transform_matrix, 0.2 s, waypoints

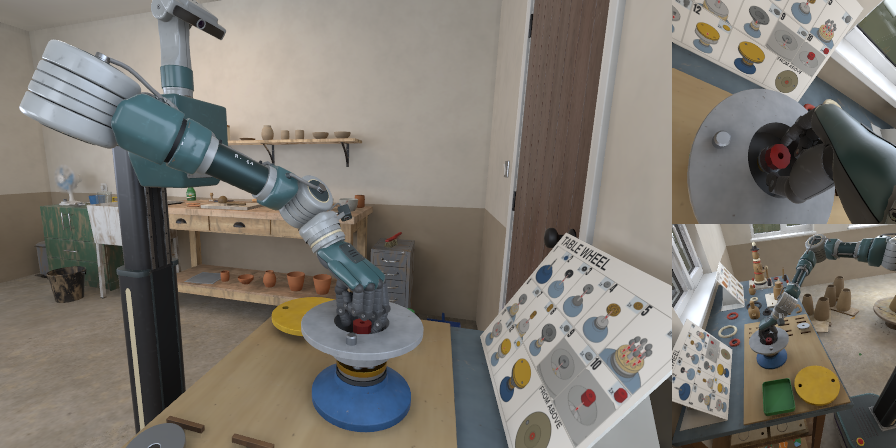R 587 -228 144, -1 -1 -100, 97 -26 -1, 23, tips 15 20 124, 15 74 125, 6 43 74, -10 40 66, -22 40 59. Base. Camera 701 -738 400, -29 94 -17, 95 30 1
matrix: 0.256 0.967 -0.012 0.587 0.967 -0.256 -0.008 -0.228 -0.011 -0.009 -1.000 0.144; gripper: 0.023; thumb: 0.015 0.020 0.124; index: 0.015 0.074 0.125; middle: 0.006 0.043 0.074; ring: -0.010 0.040 0.066; little: -0.022 0.040 0.059
base: 0.000 0.000 0.000

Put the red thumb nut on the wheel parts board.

matrix: 0.699 0.715 -0.010 0.588 0.715 -0.699 -0.008 -0.227 -0.013 -0.002 -1.000 0.145; gripper: 0.024; index: 0.015 0.073 0.125; middle: 0.006 0.044 0.074
